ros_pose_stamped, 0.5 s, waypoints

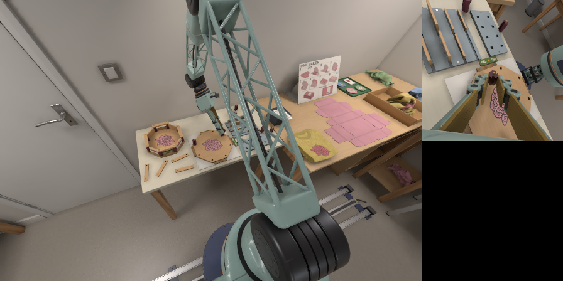R 655 -116 85, -56 -27 -78, -77 52 38, 21. Camera 51 183 807, 59 -23 -78, -36 -93 0
pose: {position: {x: 0.6551, y: -0.1162, z: 0.0851}, orientation: {x: 0.491, y: -0.807, z: -0.034, w: 0.327}}
gripper: {position: 0.0210}

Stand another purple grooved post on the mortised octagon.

pose: {position: {x: 0.6665, y: -0.1344, z: 0.0742}, orientation: {x: 0.361, y: -0.853, z: 0.141, w: 0.350}}
gripper: {position: 0.0000}
